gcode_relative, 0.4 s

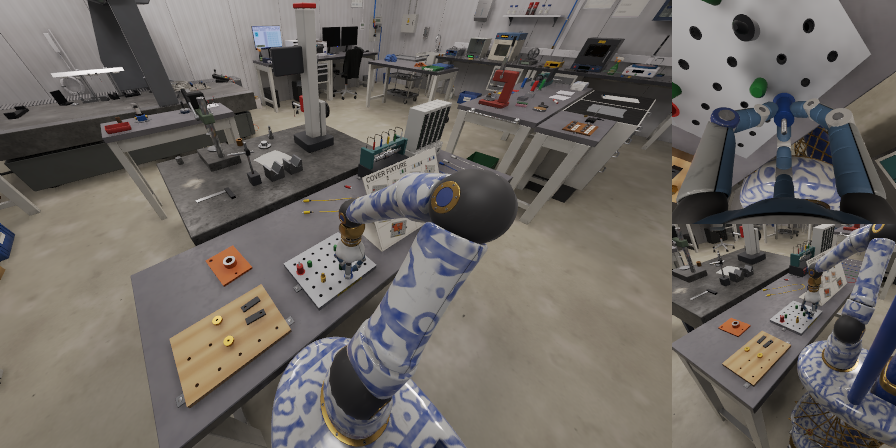R 331 -213 55, 0 0 -100, -97 -23 0, 17, tips 0 -16 145, 14 8 145, -14 8 145. Base. Camera 5 100 685, 58 -45 -68, -62 -79 0

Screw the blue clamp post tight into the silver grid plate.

G91 G1 X0.3 Y0.4 Z-0.5 A-0.2 B-0.1 C3.9 S3.1
M100 (thumb) 0.0 -23.8 15.3
M100 (index) 27.0 15.7 23.6
M100 (middle) -27.2 17.8 25.5
